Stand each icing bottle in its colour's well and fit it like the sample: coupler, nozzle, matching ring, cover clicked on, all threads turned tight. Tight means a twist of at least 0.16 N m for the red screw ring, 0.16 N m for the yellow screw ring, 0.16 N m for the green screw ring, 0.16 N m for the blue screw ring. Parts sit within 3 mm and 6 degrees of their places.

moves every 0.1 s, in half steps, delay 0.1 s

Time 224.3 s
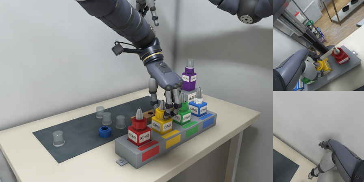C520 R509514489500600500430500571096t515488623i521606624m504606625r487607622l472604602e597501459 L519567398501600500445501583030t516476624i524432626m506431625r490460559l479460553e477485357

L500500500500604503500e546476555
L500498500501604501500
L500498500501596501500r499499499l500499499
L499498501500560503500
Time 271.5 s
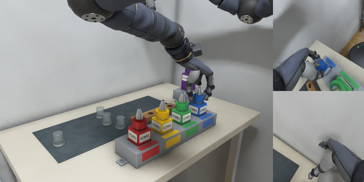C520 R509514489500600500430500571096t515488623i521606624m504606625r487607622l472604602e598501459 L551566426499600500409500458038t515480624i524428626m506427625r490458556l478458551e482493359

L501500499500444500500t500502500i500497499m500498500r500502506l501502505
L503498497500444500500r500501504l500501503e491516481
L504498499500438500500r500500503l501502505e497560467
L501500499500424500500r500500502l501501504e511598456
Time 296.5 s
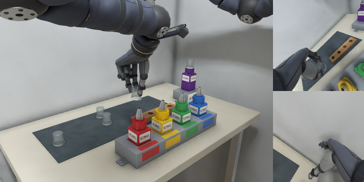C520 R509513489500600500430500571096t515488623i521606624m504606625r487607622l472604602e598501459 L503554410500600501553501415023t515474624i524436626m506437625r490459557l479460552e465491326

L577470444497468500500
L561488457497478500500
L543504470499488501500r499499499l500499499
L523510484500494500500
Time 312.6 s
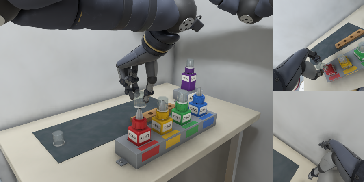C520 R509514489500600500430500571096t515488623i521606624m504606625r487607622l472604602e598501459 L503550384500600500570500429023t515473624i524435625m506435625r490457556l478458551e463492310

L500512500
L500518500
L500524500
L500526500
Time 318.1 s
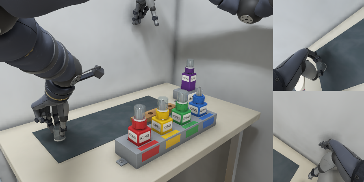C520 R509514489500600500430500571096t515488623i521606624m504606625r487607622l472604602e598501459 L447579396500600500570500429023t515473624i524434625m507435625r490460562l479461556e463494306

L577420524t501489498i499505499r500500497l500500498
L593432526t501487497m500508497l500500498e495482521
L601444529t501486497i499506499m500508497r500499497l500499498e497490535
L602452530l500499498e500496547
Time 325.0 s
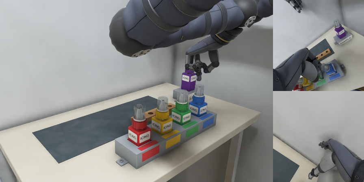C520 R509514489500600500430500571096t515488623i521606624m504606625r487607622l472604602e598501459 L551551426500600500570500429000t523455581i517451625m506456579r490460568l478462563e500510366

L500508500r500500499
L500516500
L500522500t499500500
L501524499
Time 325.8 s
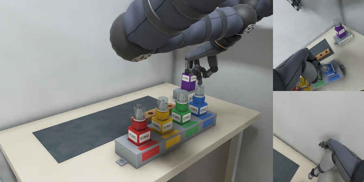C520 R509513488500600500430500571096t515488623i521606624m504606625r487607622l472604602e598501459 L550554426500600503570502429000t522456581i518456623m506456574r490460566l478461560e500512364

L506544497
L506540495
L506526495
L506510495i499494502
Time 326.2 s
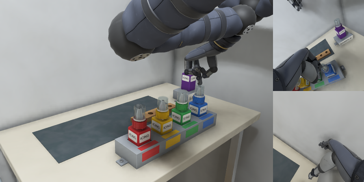C520 R509513488500600500430500571096t515488623i521606624m504606625r487607622l472604602e598501459 L550554426500600503570502429000t522456581i518456623m506456574r490460566l478461560e499512364

L506496497i499494502
L501482499i499494502
L493476493
L485478484i500499500
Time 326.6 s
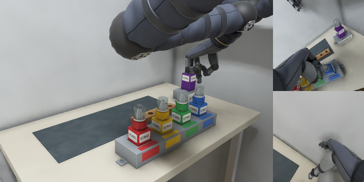C520 R509514489500600500430500571096t515488623i521606624m504606625r487607622l472604602e598501459 L550552426500600500570500429000t522456581i517450625m506456574r490460566l478461560e500512365

L466484469i500503499e464490476
L449490457e447490462
L444500452e445494450
L449508455i500501500
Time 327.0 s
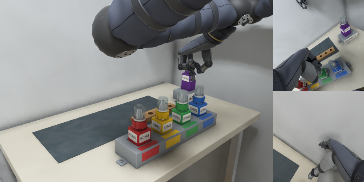C520 R509514489500600500430500571096t515488623i521606624m504606625r487607622l472604602e598501459 L542549418500600501570500429000t522456581i517452625m506456574r490460566l478461560e492510360

L463512466
L477512478
L489510491
L496508498
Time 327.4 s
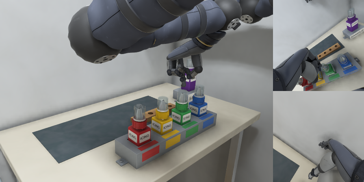C520 R509513489500600500430500571096t515488623i521606624m504606625r487607622l472604602e598501459 L535551412500600501570500429000t522456581i517453624m506456574r490460566l478461560e485510351

hold
hold
hold
L501512499
L501524499
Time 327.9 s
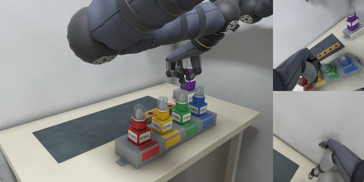C520 R509514489500600500430500571096t515488623i521606624m504606625r487607622l472604602e598501459 L534552412500600500570500429000t522456581i517453624m506456574r490460566l478461560e484510350

L500530500
L500534497
L502538496
L502542496i499497501
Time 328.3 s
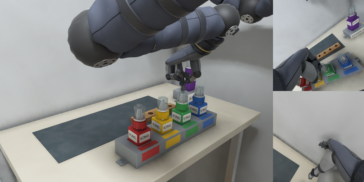C520 R509513489500600500430500571096t515488623i521606624m504606625r487607622l472604602e598500459 L534554412500600502570502429000t521456581i518456623m506456574r490460566l478461560e484512349

L504542496
L504540496
L506526495e501502501
L506508495i499494502
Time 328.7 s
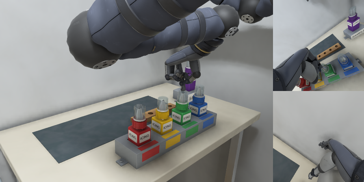C520 R509513488500600500430500571096t515488623i521606624m504606625r487607622l472604602e598501459 L534554412500600503571503429000t521457581i518458622m506456574r490460566l478461560e484512349

L504494496i499494502
L501482499i499494502
L495474494
L485476484i500498501
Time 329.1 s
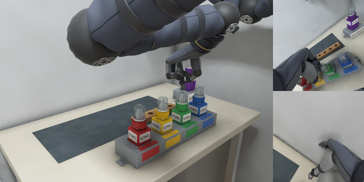C520 R509514489500600500430500571096t515488623i521606624m504606625r487607622l472604602e598501459 L534553412500600500570500429000t521456581i517453624m506456574r490460566l478461560e484511350

L464486468i500501500
L449492457e456484445
L445500453e454482436
L449506455
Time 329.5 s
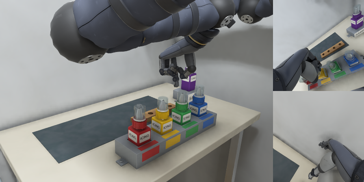C520 R509513489500600500430500571096t515488623i521606624m504606625r487607622l472604602e598501459 L528549406500600500570500429000t522456581i517452625m506456574r490460566l478461560e478508343

L463510466
L478512479
L490512490
L497508497
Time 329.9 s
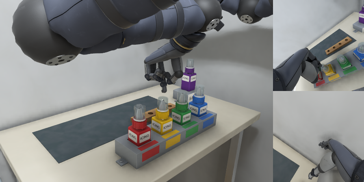C520 R509513489500600500430500571096t515488623i521606624m504606625r487607622l472604602e598501459 L519551398500600501570500429000t522456581i517453624m506456574r490460566l478461560e472506331

hold
hold
L499500499
hold
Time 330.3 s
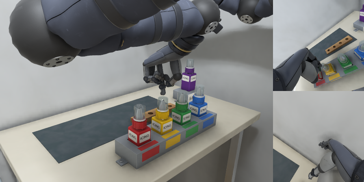C520 R509513489500600500430500571096t515488623i521606624m504606625r487607622l472604602e598501459 L519552398500600500570500429000t522456581i517453624m506456574r490460566l478461560e472507330

L500502500
L500512500
L500524500
L500528500
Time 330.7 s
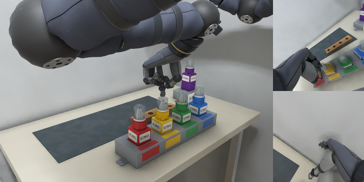C520 R509513489500600500430500571096t515488623i521606624m504606625r487607622l472604602e598501459 L518554398500600500570500429000t522456581i517453624m506456574r490460566l478461560e472507330

L502534496
L503538497i500498501
L504542496
Li499494502e504508499
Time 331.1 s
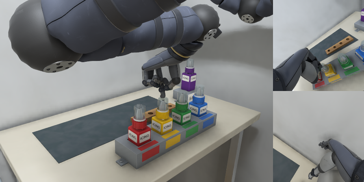C520 R510513488500600500430500571096t515488623i521606624m504606625r487607622l472604602e598501459 L518554398499600503571503429000t521456581i518458623m506456574r490460566l478461560e472508329

L509540495i499494502
L510524493
L512508492i498489504
L507494493i498490504
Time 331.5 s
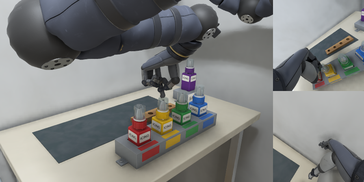C520 R509514489500600500430500571096t515488623i521606624m504606625r487607622l472604602e598501459 L518554398500600502570502429000t522456581i518456623m506456574r490460566l478461560e472507329

L502482496
L495476494
L485478487i500502499
L466486469i500503499
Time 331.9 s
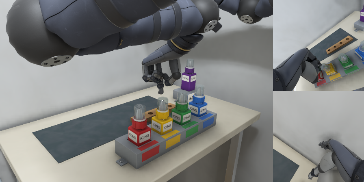C520 R509513489500600500430500571096t515488623i521606624m504606625r487607622l472604602e598501459 L518551397500600500570500429000t522456581i517449625m506456574r490460566l478461560e471506329

L450492456e470470430
L446500452i500499500
L449506455
L463510466
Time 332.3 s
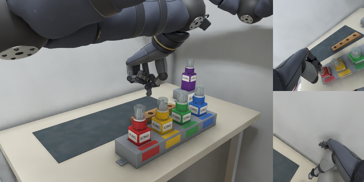C520 R509513489500600500430500571096t515488623i521606624m504606625r487607622l472604602e598501459 L507550388500600500570500429000t522456581i517453624m506456574r490460566l478461560e466501316

L477512481
L489512491i500498501
L496508496
L499504499
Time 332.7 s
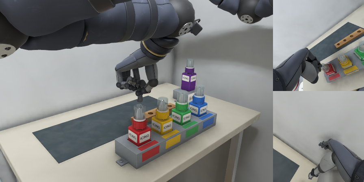C520 R509513489500600500430500571096t515488623i521606624m504606625r487607622l472604602e598501459 L503552384500600500570500429000t521456581i518453624m506456574r490460566l478461560e465499306

hold
hold
L500512500
L500524500
L500530500
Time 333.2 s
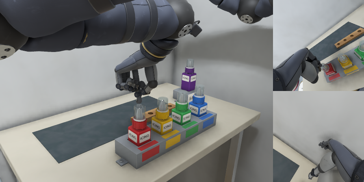C520 R509513489500600500430500571096t515488623i521606624m504606625r487607622l472604602e598501459 L502553384500600500570500429000t522456581i518452625m506456574r490460566l478461560e465500306

L503534497
L503538494i499497501
L506542495e503510503
L506544495e504510504
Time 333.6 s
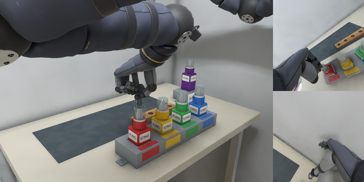C520 R510513488500600500430500571096t515488623i521606624m504606625r487607622l472604602e598501459 L502554385499600503570503429000t521456581i518457623m506456574r490460566l478461560e466501305

L507540493i499494502
L509526492
L509510492i498490503
L504496496i498491503
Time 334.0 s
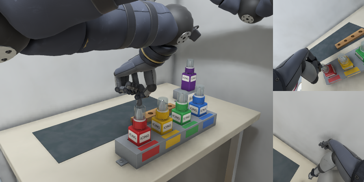C520 R510513489500600500430500571096t515488623i521606624m504606625r487607622l472604602e598501459 L502554384499600503570502429000t521456581i518456623m506456574r490460566l478461560e465500305

L501484499i499493502
L500482500
Li500502499
L501498499i501504499
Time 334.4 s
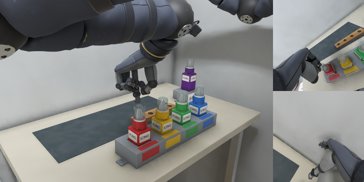C520 R509514489500600500430500571096t515488623i521606624m504606625r487607622l472604602e598501459 L502552384500600500570500429000t522456581i517448626m506456574r490460566l478461560e465499306

Li501504499
L500498500
L499480501i500501500
L497456503
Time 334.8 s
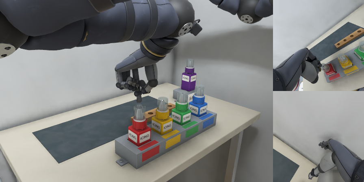C520 R509513489500600500430500571096t515488623i521606624m504606625r487607622l472604602e598501459 L502552384500600500570500429000t522456581i518452625m506456574r490460566l478461560e465499306

L488426511e485458514
L477402525
L465402539
L458420545
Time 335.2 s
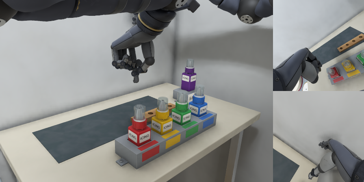C520 R509513489500600500430500571096t515488623i521606624m504606625r487607622l472604602e598501459 L500536387500600501570501429000t522456581i517453624m506456574r490460566l478461560e462491308

L459448541
L466472531
L480492519
L491502508500500500500
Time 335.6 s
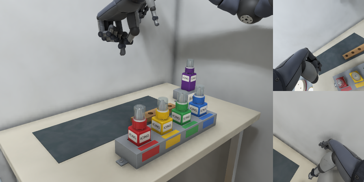C520 R509513489500600500430500571096t515488623i521606624m504606625r487607622l472604602e598501459 L491524395500600500570500429000t522456581i517453624m506456574r490460566l478461560e461484312

hold
hold
hold
Lt499500502i499496501m500500501
Lt499501515i499482504m499500511
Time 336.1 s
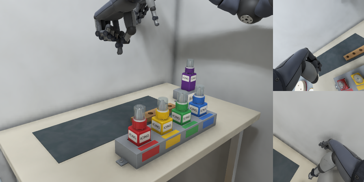C520 R509513489500600500430500571096t515488623i521606624m504606625r487607622l472604602e598501459 L490524396500600500570500429000t522456581i517453624m506456574r490460566l478461560e461485312

Lt496518537i500463504m499487534
Lt495546541i504451501m499456547l501500500
Lt495552527i505460498m501442538
Lt497541507i504474496m501451517
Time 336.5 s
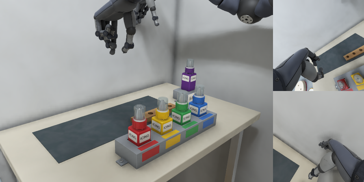C520 R509514489500600500430500571096t515488623i521606624m504606625r487607622l472604602e598501459 L490524396500600500570500429044t517482623i519414629m505433617r490460566l478461560e461485312

Li504487496m501474502
Lt500507498m501490499
hold
hold
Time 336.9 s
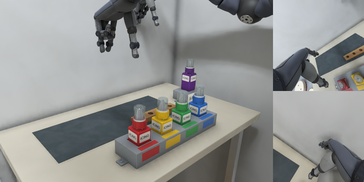C520 R509514489500600500430500571096t515488623i521606624m504606625r487607622l472604602e598501459 L490524396500600500570500429096t515511623i523398625m506394625r490460566l478462560e461485312

Lt500501500
hold
hold
hold
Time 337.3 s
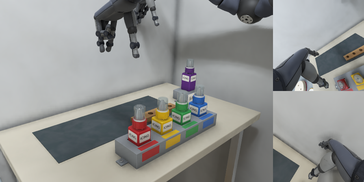C520 R509514489500600500430500571096t515488623i521606624m504606625r487607622l472604602e598501459 L490524396500600500570500429096t515513623i523398626m507394625r490460566l478462560e461485312

hold
hold
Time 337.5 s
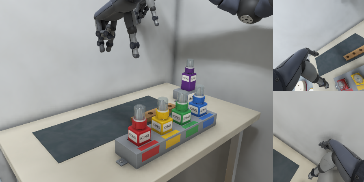C520 R509514489500600500430500571096t515488623i521606624m504606625r487607622l472604602e598501459 L490524396500600500570500429096t515513623i523398626m507394625r490460566l478462560e461485312

hold
hold
hold
hold
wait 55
done
